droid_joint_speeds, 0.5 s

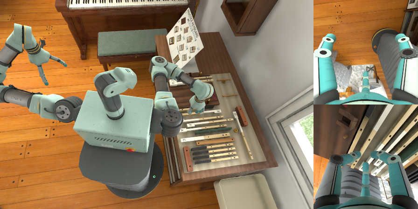R joints 80 -19 97 138 68 110 -171, 280 -379 87, 0 0 -100, -96 -27 0, 27, tips 0 -22 147, 19 11 146, -19 11 147. L joints 132 89 -101 122 -136 153 -77, 289 454 300, 0 0 -100, 64 -77 0, 142, tips 0 82 147, 71 -41 147, -71 -41 147. Torso joints 329. Base. Camera -248 -160 1082, 47 2 -88, 13 -99 5

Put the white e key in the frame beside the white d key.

[-0.29, -0.03, 0.09, -0.12, 0.30, 0.05, 0.11, 0.81, 0.000, 0.000, 0.000, 0.000, 0.000, 0.000, 0.000, 0.000, 0.000, 0.00, 0.00, 0.00, 0.00, 0.00, 0.00, 0.00, 0.00, 0.000, 0.000, 0.000, 0.000, 0.000, 0.000, 0.000, 0.000, 0.000, 0.000, 0.000, 0.000, 0.000]
